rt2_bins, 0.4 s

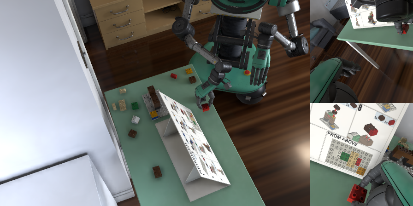R 716 -42 51, 22 14 -97, 51 -86 -1, 14, tips 15 26 124, 15 65 125, 7 44 65, -10 41 58, -21 40 52. L 544 156 150, 0 0 -100, -100 0 0, 96, tips 15 12 123, 21 -106 124, 4 -106 125, -13 -107 122, -28 -104 102. Base. Camera 1627 89 1546, -49 -21 -84, -27 96 -8

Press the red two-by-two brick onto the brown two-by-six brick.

0 100 64 146 127 127 133 255 128 128 128 128 128 128 128 129 128 127 129 127 128 129 127 128 128 128 128 128 128 0 128 128 128 128 128 128 128 128 128 128 128 128 128 128 128 128 128 128
